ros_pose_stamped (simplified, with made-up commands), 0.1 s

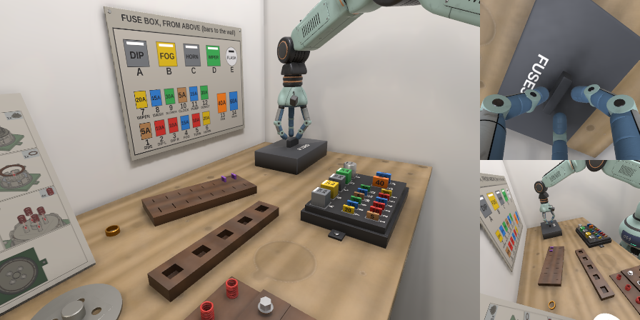R 510 -401 88, 0 0 -100, 98 -19 0, 32, tips 0 -24 147, 21 12 147, -21 12 146. Base. Camera 278 412 282, 44 -84 -31, -89 -45 -4
pose: {position: {x: 0.5104, y: -0.4011, z: 0.0882}, orientation: {x: -0.772, y: -0.635, z: -0.001, w: 0.002}}
gripper: {position: 0.0319}
thumb: {thumb_x: 0.0000, thumb_y: -0.0239, thumb_z: 0.1466}
index: {index_x: 0.0212, index_y: 0.0117, index_z: 0.1466}
middle: {middle_x: -0.0207, middle_y: 0.0116, middle_z: 0.1464}
base: {forward: 0.0000, left: 0.0000, turn_left: 0.000}

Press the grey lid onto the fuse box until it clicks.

pose: {position: {x: 0.5109, y: -0.4019, z: 0.0732}, orientation: {x: -0.772, y: -0.635, z: -0.001, w: 0.002}}
gripper: {position: 0.0322}
index: {index_x: 0.0219, index_y: 0.0123, index_z: 0.1466}
middle: {middle_x: -0.0205, middle_y: 0.0117, middle_z: 0.1464}
base: {forward: 0.0001, left: 0.0000, turn_left: 0.000}
